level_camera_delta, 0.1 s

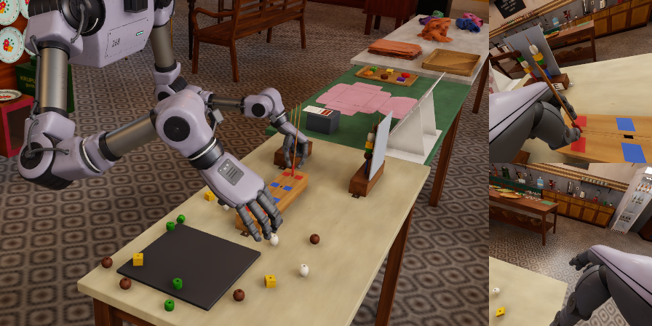R 37 523 892, 15 93 34, 85 6 -53, 96, tips 15 -12 123, 26 105 124, 5 106 125, -16 106 122, -40 102 103. L 206 766 1625, -4 96 -27, -100 -5 -3, 6, tips 15 -32 124, 22 -62 126, 5 -43 73, -11 -40 65, -27 -38 58. Base. Camera 857, 2 43 90, 100 -6 0

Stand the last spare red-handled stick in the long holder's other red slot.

R500500500 L510477525501500501502t500502500i500498500m500500500r500500501l500500501 B500500500
